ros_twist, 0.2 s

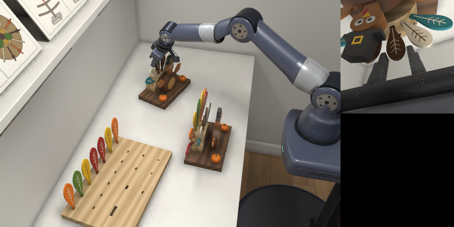R 747 -300 177, 37 -30 -88, 34 93 -17, 37. Base. Camera 383 1001 1096, 16 -72 -68, -98 -22 0

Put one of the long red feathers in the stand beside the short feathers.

twist: {linear: {x: 0.008, y: 0.040, z: 0.097}, angular: {x: -0.07, y: 0.01, z: 0.11}}
gripper: {position: 0.046}
cmd_vel: {linear: {x: 0.000, y: 0.000}, angular: {z: 0.00}}
